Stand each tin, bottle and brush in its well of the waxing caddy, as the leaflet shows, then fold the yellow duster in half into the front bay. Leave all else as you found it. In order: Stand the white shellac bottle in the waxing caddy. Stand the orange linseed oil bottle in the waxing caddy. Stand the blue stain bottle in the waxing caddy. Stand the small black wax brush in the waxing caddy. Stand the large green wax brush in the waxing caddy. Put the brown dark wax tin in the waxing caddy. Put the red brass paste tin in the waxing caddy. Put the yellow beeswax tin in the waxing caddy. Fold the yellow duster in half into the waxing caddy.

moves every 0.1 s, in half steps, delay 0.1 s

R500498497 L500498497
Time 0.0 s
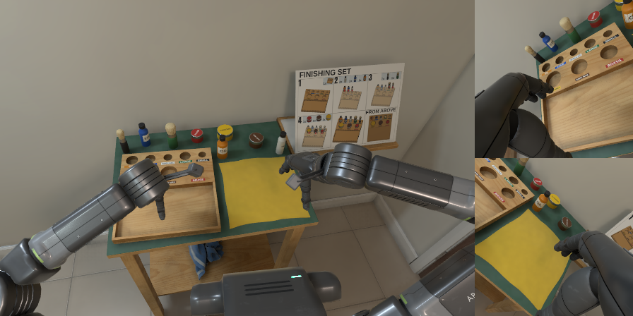C549 R544654362500600500461500592096t515488623i521606624m504606625r487607622l472604602e627606309 L457662356500600500539500408096t515512623i521394624m504394625r487393622l472396602e408639285

B503497495
B511489481
R500498500 B522478463
B532468447
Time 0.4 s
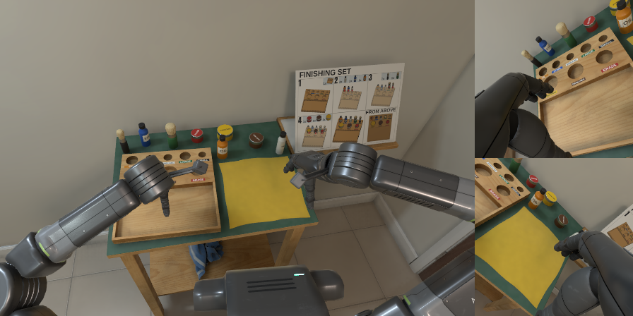C549 R554653367501600500468500595096t515488623i521606624m504606625r487607622l472604602e632606309 L467662367500600500533500405096t515512623i521394624m504394625r487393622l472396602e413639297

B538462438
B540458432
B539459434
B534465443
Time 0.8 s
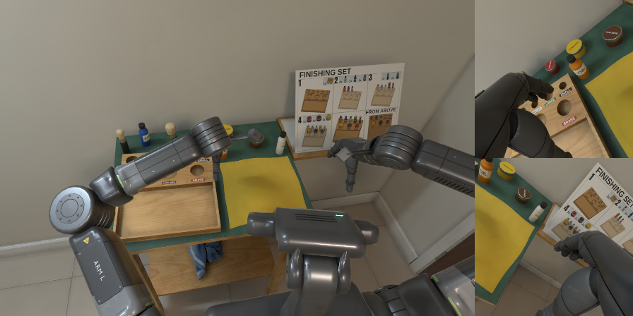C549 R589655383500600499486501599096t515488623i521606624m504606625r487607622l472604602e653606309 L504663399500600499514499401096t515512623i521394624m504394625r487393622l472396602e435639338

B526474456
B516484472
hold
hold
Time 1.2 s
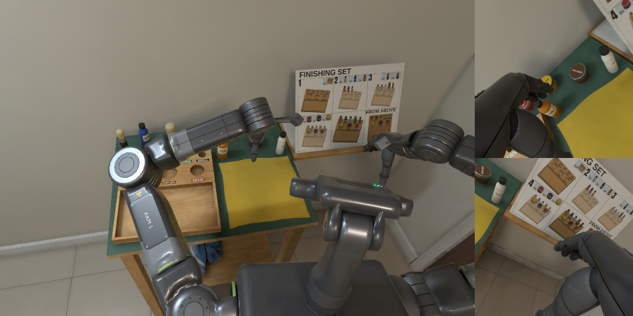C549 R602654385500600500493500600096t515488623i521606624m504606625r487607622l472604602e663606307 L517662407499600500508500400096t515512623i521394624m504394625r487393622l472396602e448638355

hold
hold
L507502505
hold
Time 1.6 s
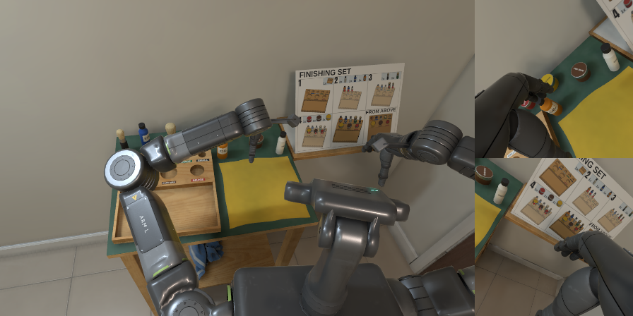C549 R601654384500600500492500600096t515488623i521606624m504606625r487607622l472604602e662606308 L516663406500600500508500400096t515512623i521394624m504394625r487393622l472396602e448639355

hold
hold
hold
hold
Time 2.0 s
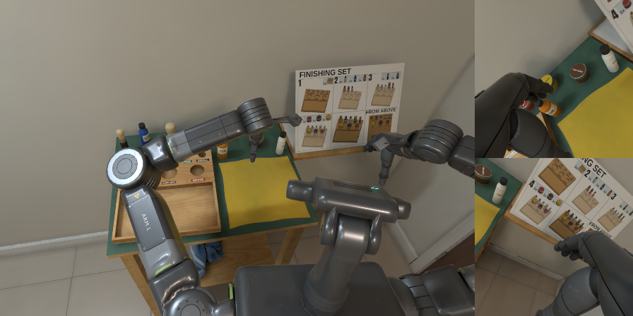C549 R601654384500600500492500600096t515488623i521606624m504606625r487607622l472604602e663606308 L517662406500600500508500400096t515512623i521394624m504394625r487393622l472396602e448638355

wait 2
Li501500500m501500500r500516501l500505502
Li502500500r500544493l502529507
Li502500500m502500500r502561465l506557491
Lr503546448l507557463
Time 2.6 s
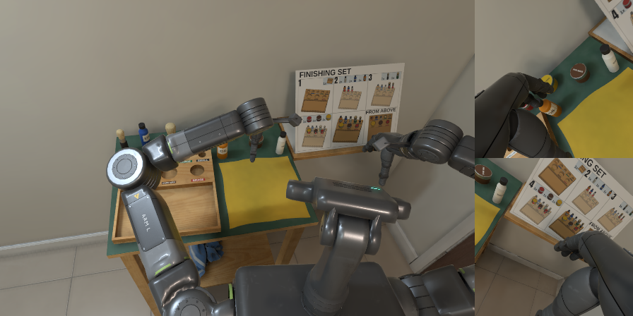C549 R601654384500600500492500600096t515488623i521606624m504606625r487607622l472604602e663606308 L517662406500600500508500400096t515512623i523395624m505394625r487428618l473417609e448639355

Lr502518459l504531453
Lr501503483l500506470
Ll500499489
L499498498t500499500i500505501m500502500r500500495l501499496
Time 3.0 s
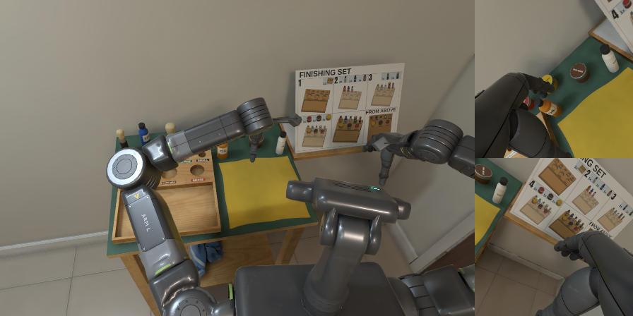C549 R601654384500600500492500600096t515488623i521606624m504606625r487607622l472604602e663606308 L517662406500600500508500400096t515512623i523394624m506394625r490460571l478461562e448639355

L505502506t500493501i500510501m500507500
L514506517t500489501i501514501m500512500
L532514536t500485501i501512500m500512500
L549522553t500488500i500511500m500512500
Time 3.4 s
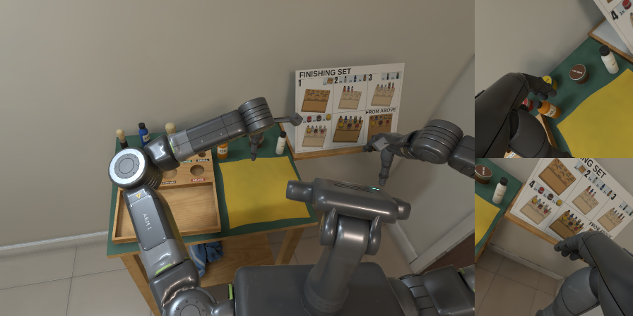C549 R601654384500600500492500600096t515488623i521606624m504606625r487607622l472604602e663606308 L519664409500600500508500400083t515503624i524408626m506404625r490460566l479461559e452639357

L562530568t500488500i500511500m500512500
L567534577502498499500t500493500i500505500m500511500
L570534580t500494500i500504500m500505500
L570534580t500496500m500504500
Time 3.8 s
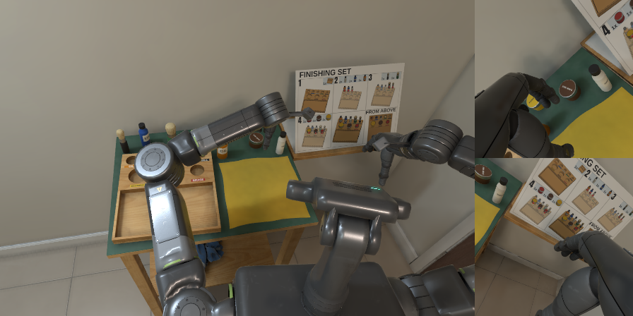C549 R601654385500600500492500600096t515488623i521606624m504606625r487607622l472604602e663606308 L533671426500600499509499400056t515489624i524419626m506418625r490460566l479461559e468642364

L566532575t500495500i500504500e598508517
L562528571503498500500t499500500i500501500m500501500
L548520554t500499500
L531514534e557500499
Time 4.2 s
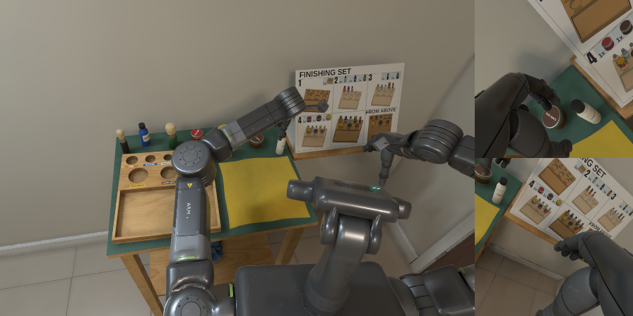C549 R601654384500600500492500600096t515488623i521606624m504606625r487607622l472604602e663606308 L545677440499600499509499400051t515486624i524421626m506420625r490460566l479461559e487644367

L513504518e526494497
hold
hold
hold
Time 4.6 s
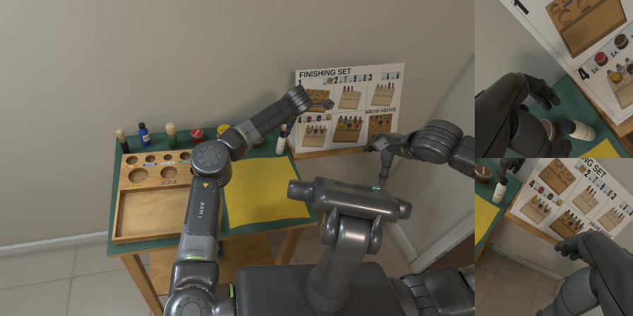C549 R601654384500600500492500600096t515488623i521606624m504606625r487607622l472604602e662606308 L547678443500600500509500400050t515486624i524421626m506420625r490460566l479461559e490643367

hold
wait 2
L496496495
hold
L497496497
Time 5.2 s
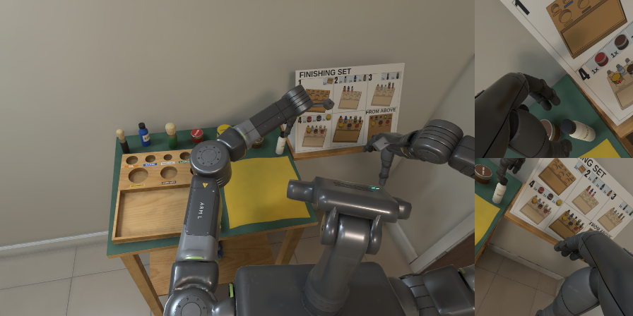C549 R601654384500600500492500600096t515488623i521606624m504606625r487607622l472604602e663606308 L547678443500600500509500400050t515486624i524421626m506420625r490460566l479461559e490643367

hold
hold
L500512497t500496500i500505500m500505500
L502530499t500495500
L500550500i500506500m500505500
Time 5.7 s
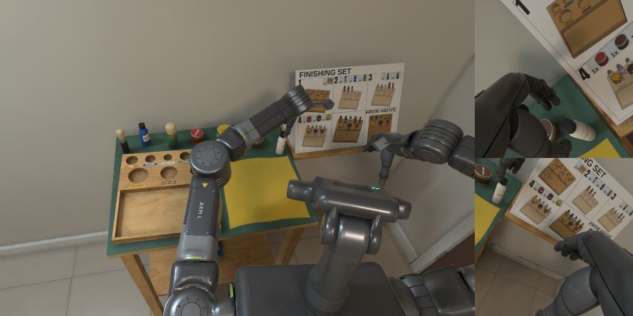C549 R601654384500600500492500600096t515488623i521606624m504606625r487607622l472604602e663606308 L548680443500600500509500400046t515484624i524423626m506423625r490460566l479461559e490644367

L499556498t500496500i500506500m500505500
L497552497t500496500i500506500m500505500
L497540497t500496500i500506500m500505500
L499520498t500496500i500506500m500505500
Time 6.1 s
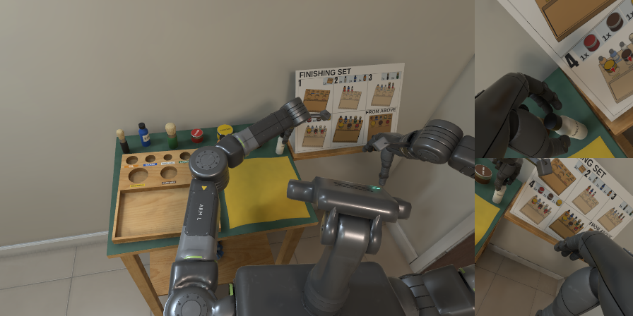C549 R601654385500600500492500600096t515488623i521606624m504606625r487607622l472604602e663606308 L548691443500600500509500400034t515479624i524431626m506429625r490460566l479461559e489650368

L500506497t500496500i500506500m500505500
Lt500496500i500506500m500505500
Lt500495500i500506500m500505500
L497498497t500500499i500501500m500505500
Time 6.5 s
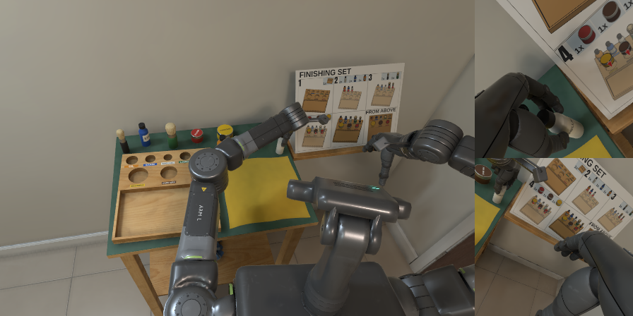C549 R601654384500600500492500600096t515488623i521606624m504606625r487607622l472604602e663606308 L548693443500600500509500400024t515475625i524437626m506435625r490460566l479461559e489651368

Lm500505500
Lt500493499i499506499m500502499
Lt501484497i499509498m500503498r500500497l500500498
Lt501482496i499509497m500504497
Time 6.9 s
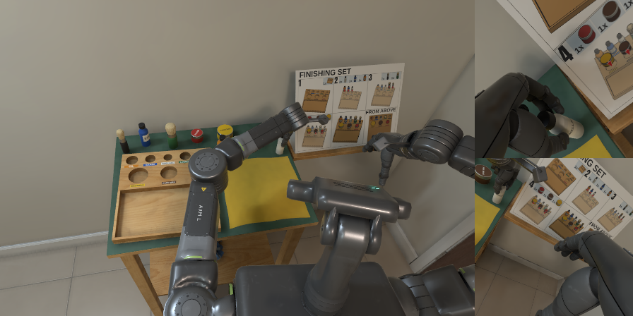C549 R601654384500600500492500600096t515488623i521606624m504606625r487607622l472604602e663606308 L548693443500600500509500400022t515475624i524439626m506438626r490460566l479461559e489651368

Li498509497m500506497r500500497l501500497
L499494498t503483496i498510496m500507497r500500497
L499484498r500500497l501499498
L496470495r500500497l500500498
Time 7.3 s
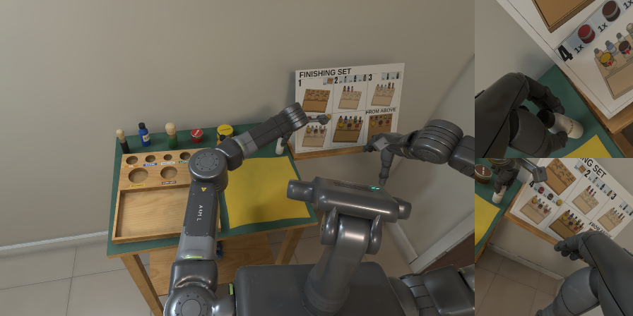C549 R601654384500600500492500600096t515488623i521606624m504606625r487607622l472604602e663606308 L548693443500600500509500400020t514474624i524439626m506437625r490460562l479460556e489651368

L487452482t503482495r500500497l500500498
L479442468i498511497m499508497l500500498e465466495
L472454461499498498500r500499497l500499498
L468476456t503481495i497512496l500499498
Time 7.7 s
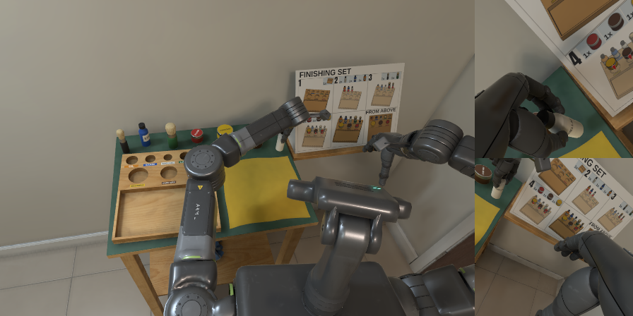C549 R601654384500600500492500600096t515488623i521606624m504606625r487607622l472604602e663606308 L545683439500600501509501400020t514473624i525439626m506438625r490460559l479460553e483645367

L457494452500498500500t503479494m500509497
L442498449500498500500i497513495m500509496r500499499l500499499
L420498455500496500500
L398496463t504478493r499498499e404502476
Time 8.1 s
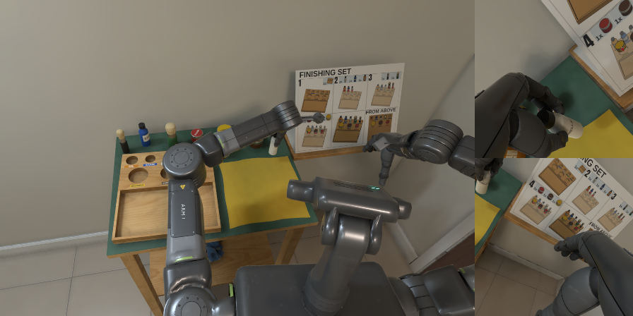C549 R601654385500600500492500600096t515488623i521606624m504606625r487607622l472604602e663606308 L536682430500600500511500401020t514474624i524440626m506438625r490459557l478459551e467646365

L386498473498496501500t504478494e399502467
L384498477497496500500e403506462
L387498480497496500500e410508458
L387496480500496500500e413506453
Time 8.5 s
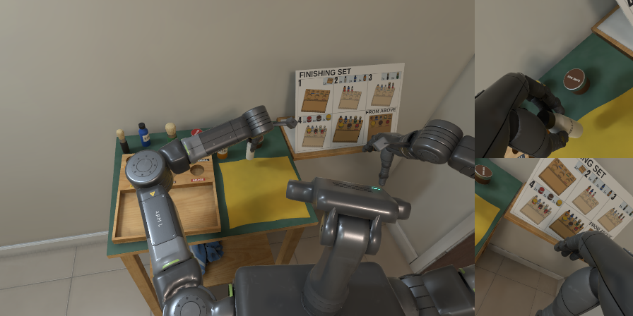C549 R601654384500600500492500600096t515488623i521606624m504606625r487607622l472604602e663606308 L514682424500600500514500401020t515474625i524440626m506438625r490457556l478458551e447647357

L385498481500496500500e417510447
L384498480500496500500e420510442
L385498481500494500500e430506441
L390498480
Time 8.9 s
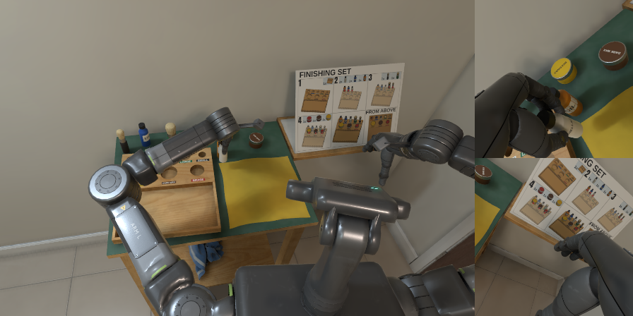C549 R601654384500600500492500600096t515488623i521606624m504606625r487607622l472604602e663606308 L490682420501600500517500401020t515474625i524440626m506438625r490457556l478458551e431649344

L388498482498496501500
L385498484498496501500
L388498500500496500500
L394498516500496500500
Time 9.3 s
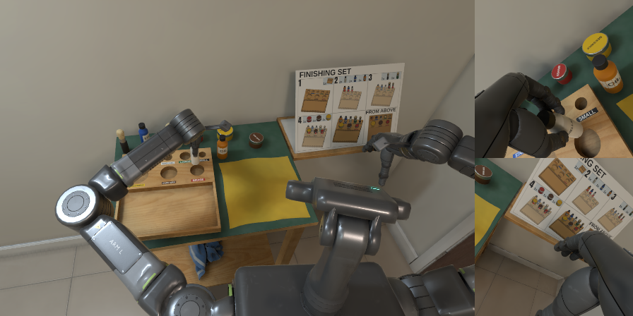C549 R601654384500600500492500600096t515488623i521606624m504606625r487607622l472604602e663606308 L467682416500600500520500402020t515474625i524440626m506438625r490457556l478458551e420651332

L409498532e487500482
L427498538500498500500e497496497
L452502530
L474508516501498502500
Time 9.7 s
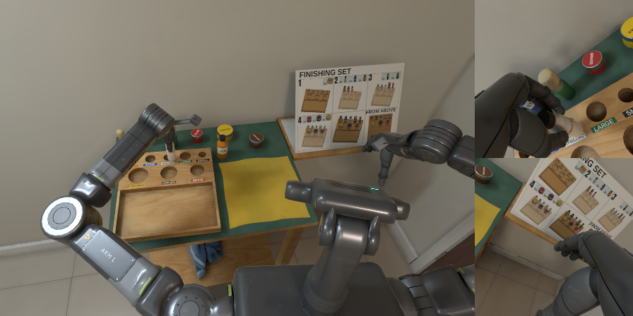C549 R601654385500600499492501600096t515488623i521606624m504606625r487607622l472604602e663606308 L449683422501600499522499402020t515474625i524440626m506438625r490457556l478458551e419651330

L491506505
hold
hold
hold
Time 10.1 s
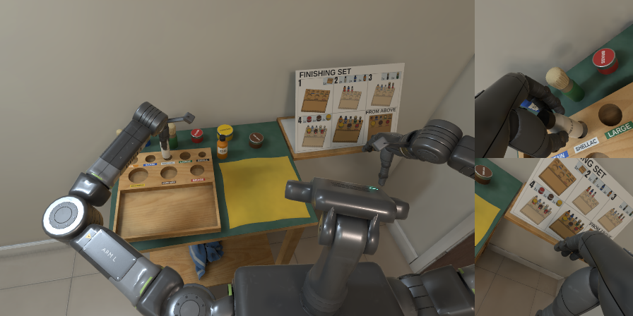C549 R601654384500600500492500600096t515488623i521606624m504606625r487607622l472604602e663606308 L447684424500600500522500403020t515474625i524440626m506438625r490457556l478458551e419652330

hold
Lt504478493m500508497
L503498497
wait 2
L502496499
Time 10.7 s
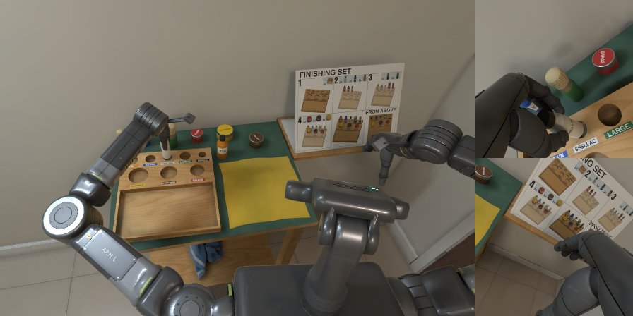C549 R601654384500600500492500600096t515488623i521606624m504606625r487607622l472604602e663606308 L447684424500600500522500403020t515473624i525439626m506438625r490457556l478458551e419652330

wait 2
L502498499
L503502500499500498500
L501506502
L501508502
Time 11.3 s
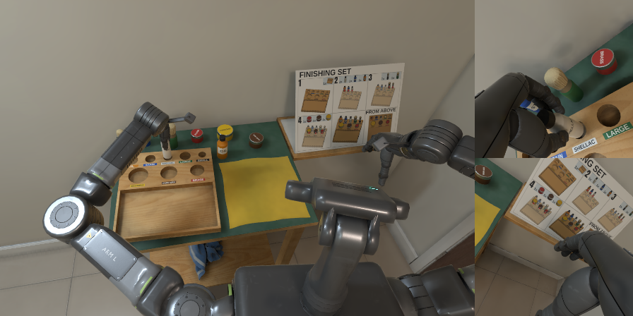C549 R601654384500600500492500600096t515488623i521606624m504606625r487607622l472604602e663606308 L447685424501600499522499403020t515473624i525439626m506438625r490457556l478458551e419652330

L502508499
L500508497
L500508497
L500510497
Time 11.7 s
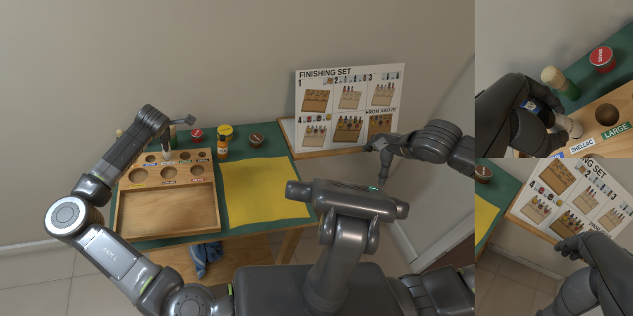C549 R601654384500600500492500600096t515488623i521606624m504606625r487607622l472604602e663606308 L447687424501600499522499403020t515473624i525439626m506438625r490457556l478458551e419653330

L502510499
L500510497
L502508499
L500508497
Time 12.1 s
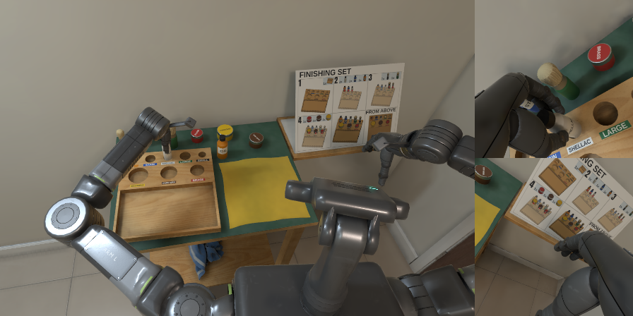C549 R601654384500600500492500600096t515488623i521606624m504606625r487607622l472604602e663606308 L447690424501600499522499403020t515473624i525439626m506438625r490457556l478458551e419654330

L502508499
L500510497
L500506497
L499504498
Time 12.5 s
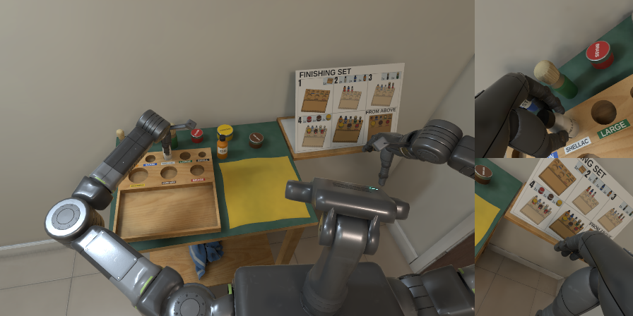C549 R601654384500600500492500600096t515488623i521606624m504606625r487607622l472604602e663606308 L447691424501600500522500403020t515473624i525439626m506438625r490457556l478458551e419655330

hold
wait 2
Lt501489498i498507498m500504499
L500502497t500501500i500501500m500501500
Li500499500m500499500
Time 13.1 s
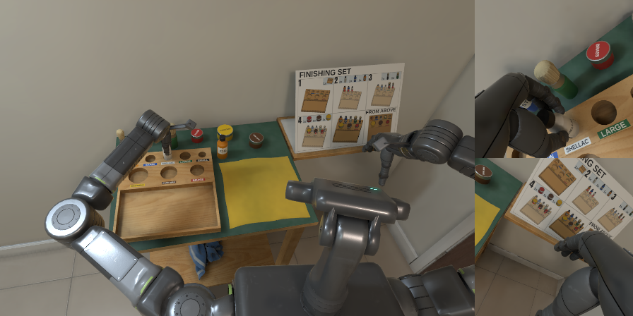C549 R601654384500600500492500600096t515488623i521606624m504606625r487607622l472604602e663606308 L447691424501600500522499403022t515475625i525439626m506438625r490457556l478458551e419655330

L500500497t500501500i500498500m500498500
L500498497t500501500i500498500m500497500
L500492497t500502500i500497500m500497500
L500480497t500507500i500489500m500492500r500500503l501502502
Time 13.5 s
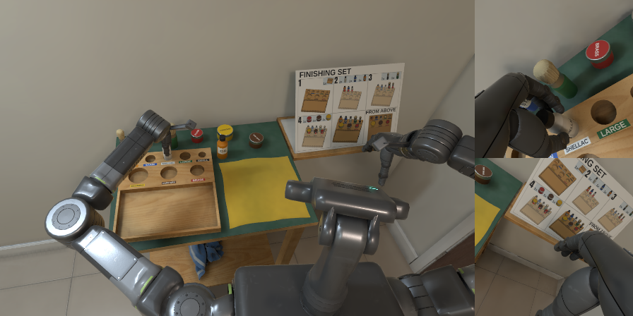C549 R601654384500600500492500600096t515488623i521606624m504606625r487607622l472604602e663606308 L447691424501600499522499403026t515477625i525436626m506435625r490457556l478458551e419655330

L502468499t500511500i499485499m500487500r500501504l501502503
L508446501t500515500i499483499m500484500r500502507l500502506
L520434502t500510500i499488500m500488500
L539440506500502500500t500504500i500494500r500499503l500500503e519472523
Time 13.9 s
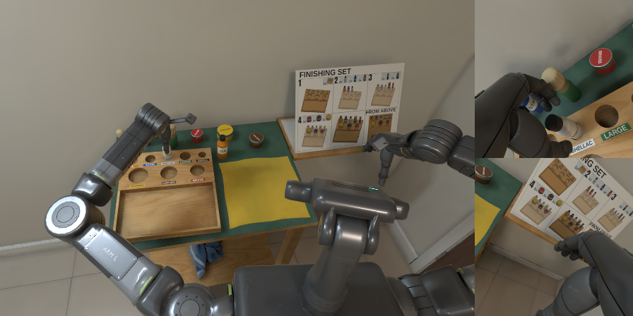C549 R601654384500600500492500600096t515488623i521606624m504606625r487607622l472604602e663606308 L449682425501600499522499403058t515491625i524417626m506418625r490459563l478461557e420651332

L555462509500504500500r500500502l501500502e524478529
L556482511500506500500r500500502e523488528
L555494509r500501502e523496528
L567500512500506500500l500500501e529494531
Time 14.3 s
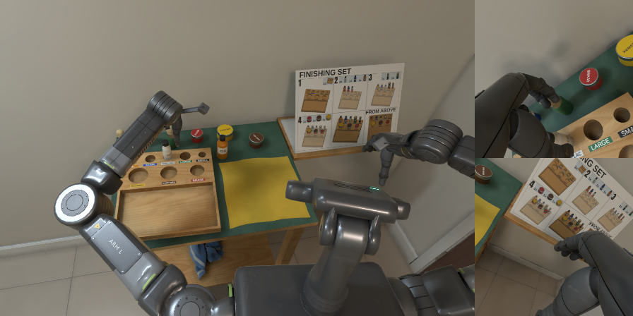C549 R601654384500600499492501600096t515488623i521606624m504606625r487607622l472604602e663606308 L460677427501600499520499402061t515491625i524416626m506416625r490459565l479461559e425648338

L587502516501508502500
L602502519501510502500
L605504519500510500500
L600500520502508499500
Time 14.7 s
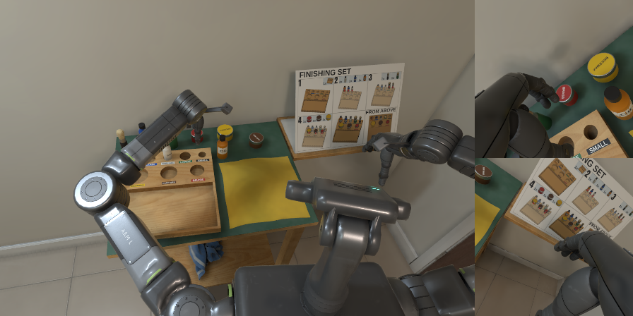C549 R601654384500600500492500600096t515488623i521606624m504606625r487607622l472604602e663606308 L479678431500600499513499401061t515491625i524416626m506416625r490460566l478461559e434647347

L589500516502506499500
L564500511e539494528
L539500506500504500500e528492518
L517498501
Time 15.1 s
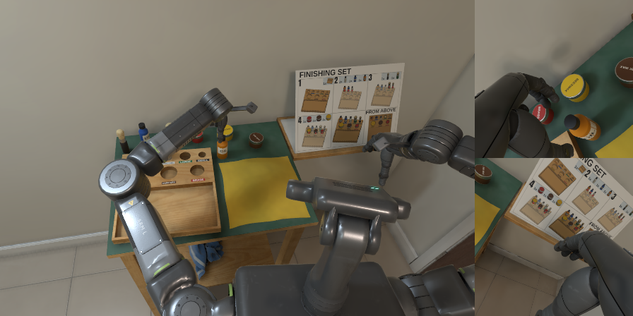C549 R601654384500600499492501600096t515488623i521606624m504606625r487607622l472604602e663606308 L493679435500600499510499400061t515491625i524416626m506416625r490460566l478461559e442647353

hold
L497500497
hold
hold
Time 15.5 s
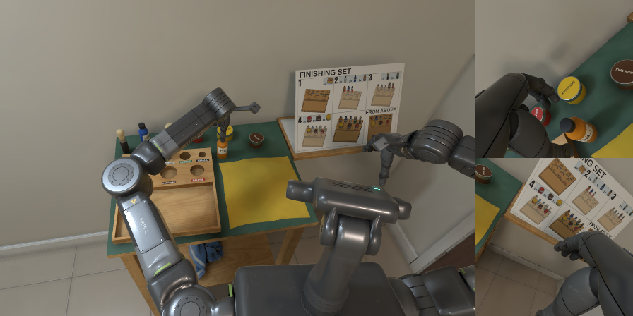C549 R601654384500600500492500600096t515488623i521606624m504606625r487607622l472604602e663606308 L494678435500600500509500400061t515491625i524416626m506416625r490460566l478461559e443646354

hold
hold
L496496498
hold
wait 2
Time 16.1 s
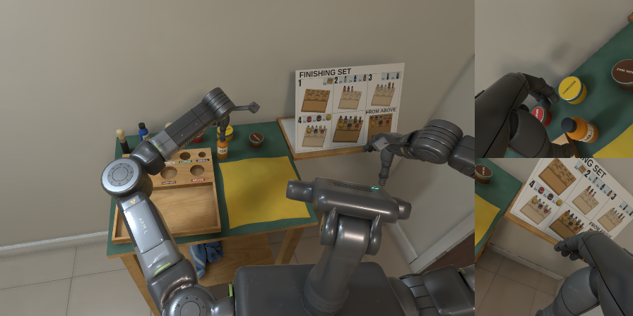C549 R601654384500600500492500600096t515488623i521606624m504606625r487607622l472604602e663606308 L494678435500600500509500400061t515491625i524416626m506416625r490460566l478461559e443646353

L502514499t500498500i500502500m500503500
L504530499503500500500t500496500i500505500m500505500
L503548497m500505500
L502556499t500496500i500505500m500505500
L499552498t500496500i500505500m500505500
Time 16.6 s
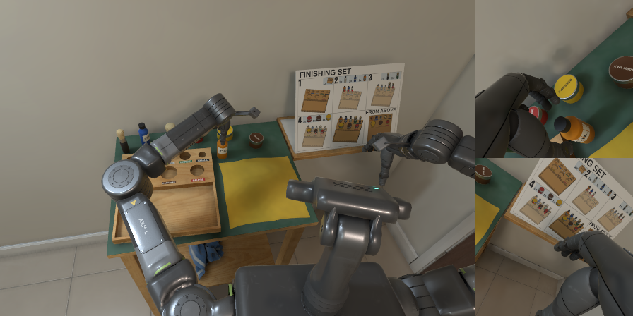C549 R601654384500600500492500600096t515488623i521606624m504606625r487607622l472604602e663606308 L494686435500600501509501400052t515488625i524420626m506421625r490460566l478461559e442651353

L499540498t500496500i500505500m500505500
L499520498t500496500i500505500m500505500
L499506498t500496500i500506500m500505500
Lt500495500i500506500m500505500
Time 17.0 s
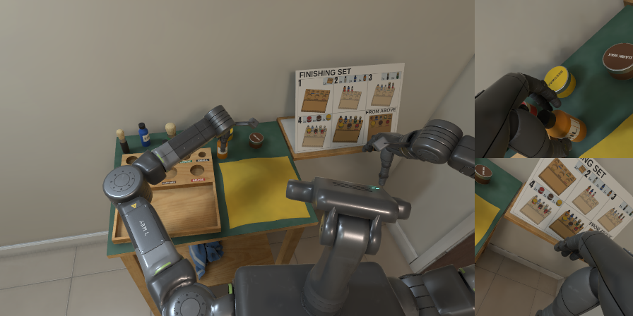C549 R601654384500600500492500600096t515488623i521606624m504606625r487607622l472604602e663606308 L494693435500600501509501400041t515483625i524427626m506427625r490460566l478461559e442654353

Lt500495500i500506500m500505500
Lt500494500i500506500m500505500
Lt500499500i500501500m500501500
Lt501491498i499504499m500503499r500500499l501500499
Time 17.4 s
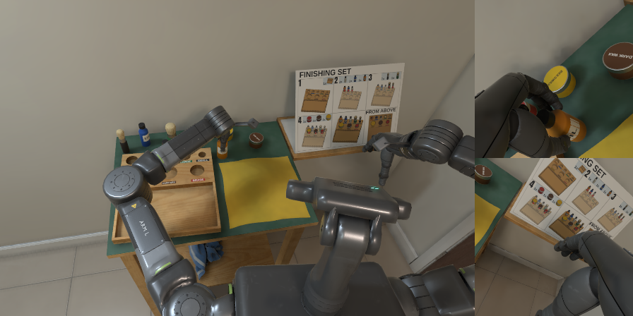C549 R601654384500600500492500600096t515488623i521606624m504606625r487607622l472604602e663606308 L494693435500600501509501400033t515480625i524432626m506432626r490460566l478461559e442654353

Lt501483496i499507498m500506497r500500497l501500497
Lt502478494i499510497m500509496
Lm500509496r500500497l501500497
L500494497t502479495i498512497m500511497r500500497
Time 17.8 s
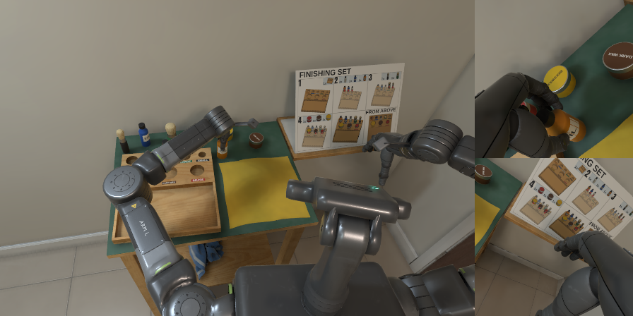C549 R601654384500600500492500600096t515488623i521606624m504606625r487607622l472604602e663606308 L494693435500600501509501400030t515477624i524433625m506432625r490460563l479461556e442654353

L500484497l500500498
L497468497r500500497l500500498
L492448494e497470497
L481432487m499510496r500499497l500499498
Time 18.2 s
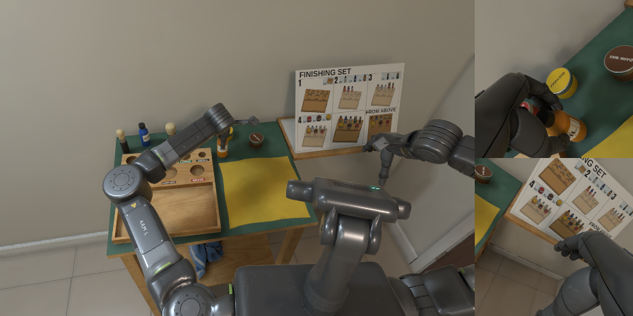C549 R601654385500600500492500600096t515488623i521606624m504606625r487607622l472604602e663606308 L494686435500600501509501400030t515478624i524433626m506433626r490460559l479461554e441651353

L457434473
L433450460
L412472451r500499498l500499499
L404490448
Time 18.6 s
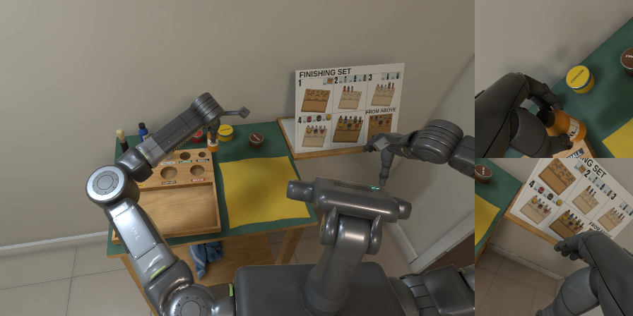C549 R601654384500600500492500600096t515488623i521606624m504606625r487607622l472604602e663606308 L482678428500600501509501400029t515478624i524433626m506433625r490459557l478460552e432648345

L400498443e430508429
L403498443r499498499l500499499e434502422
L401498444e440504420
L401496444
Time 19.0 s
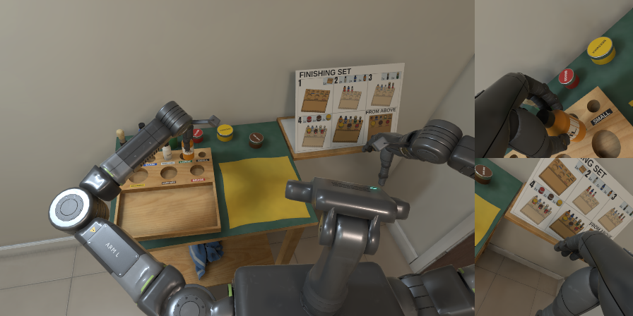C549 R601654384500600500492500600096t515488623i521606624m504606625r487607622l472604602e663606308 L462677416500600501509501400029t515478624i524433626m506433625r490457556l478458551e419649329

L399500449
L398496460
L394498482
L394498508
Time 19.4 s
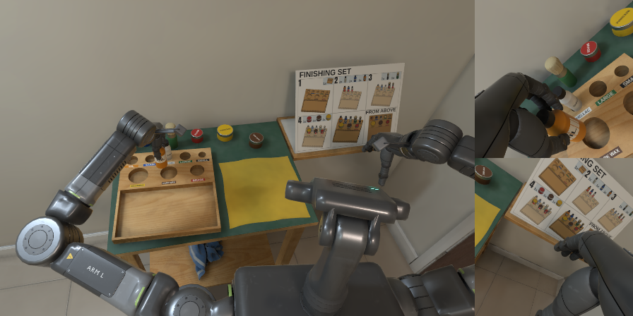C549 R601654384500600500492500600096t515488623i521606624m504606625r487607622l472604602e663606308 L441678408500600501509501400029t515478624i524433626m506433625r489457556l478458551e411652314

L396498532498498501500
L406498547
L426508546
L446520535
